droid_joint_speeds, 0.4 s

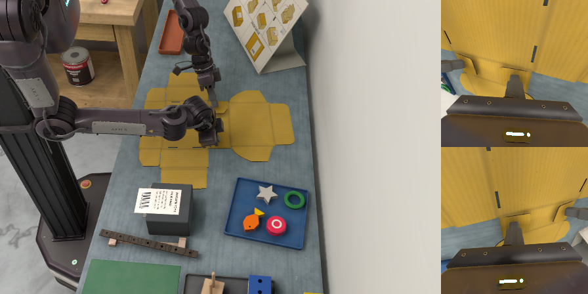R joints -2 -4 -1 87 -32 -64 35, 481 -85 21, 28 31 -91, 0 95 33, 0. L joints 68 32 -115 84 -26 -12 132, 489 72 21, 25 -35 -91, 9 94 -33, 0. Torso joints 880. Base. Camera 406 -955 1020, 7 64 -77, 100 -8 2

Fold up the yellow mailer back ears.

[-0.06, -0.07, 0.18, 0.30, -0.21, -0.28, 0.05, 1.00, 0.21, 0.20, -0.03, 0.29, -0.16, -0.06, 0.08, 0.99, -0.001, 0.000, 0.000, 0.000]
